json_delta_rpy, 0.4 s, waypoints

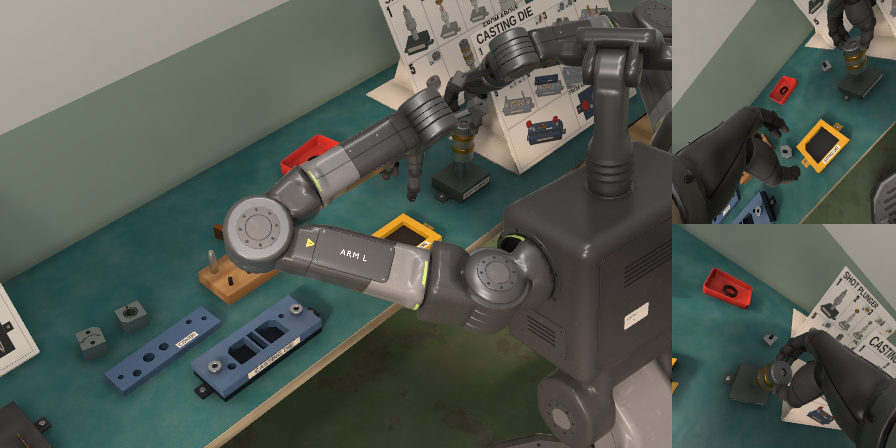R 475 -103 152, 1 0 -100, 100 -7 1, 33, tips 11 22 124, 26 70 125, 6 71 125, -10 43 56, -22 42 51. L 366 135 192, 0 1 -100, -99 15 0, 55, tips 15 -12 125, 24 -82 126, 6 -82 125, -10 -40 66, -21 -39 60. Base. Camera -557 860 1108, 64 -41 -65, -57 -82 -5

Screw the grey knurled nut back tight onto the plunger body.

{"right": {"position": {"x": 0.5, "y": -0.5, "z": 0.2}, "rotation": {"roll": 0.0, "pitch": 0.3, "yaw": -0.2}, "grip": 0.40, "thumb": {"thumb_x": -0.3, "thumb_y": -2.1, "thumb_z": 0.2}, "index": {"index_x": 0.3, "index_y": 3.5, "index_z": 0.2}, "middle": {"middle_x": 0.2, "middle_y": 2.5, "middle_z": 0.3}, "ring": {"ring_x": -0.2, "ring_y": -0.5, "ring_z": 0.4}, "little": {"little_x": 0.4, "little_y": -0.2, "little_z": 0.3}}, "left": {"position": {"x": 0.1, "y": -0.3, "z": -0.1}, "thumb": {"thumb_x": -0.1, "thumb_y": -0.1, "thumb_z": 0.0}, "index": {"index_x": 0.0, "index_y": 0.7, "index_z": 0.0}, "middle": {"middle_x": 0.0, "middle_y": -0.1, "middle_z": 0.0}, "ring": {"ring_x": -0.1, "ring_y": 0.2, "ring_z": -0.4}, "little": {"little_x": 0.2, "little_y": 0.0, "little_z": 0.1}}, "base": {"forward": 0.2, "left": 0.1, "turn_left": 0.0}}
